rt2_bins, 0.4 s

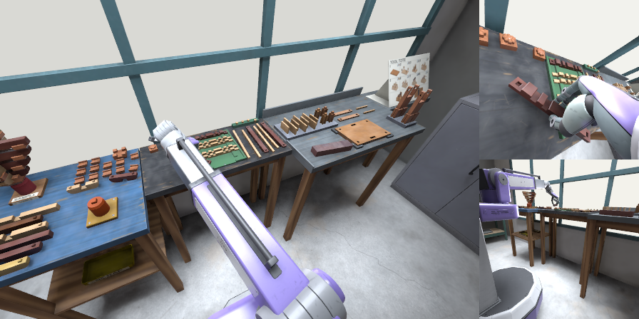R 731 78 883, -6 -1 -100, 76 -65 -4, 18, tips 15 30 122, 24 64 123, 6 64 122, -8 28 65, -17 31 56. Base. Camera 32 138 1487, 67 -30 -68, -41 -91 0

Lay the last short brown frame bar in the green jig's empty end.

0 111 61 128 133 135 209 245 128 128 128 128 128 128 128 128 128 128 128 128 128 128 128 128 128 128
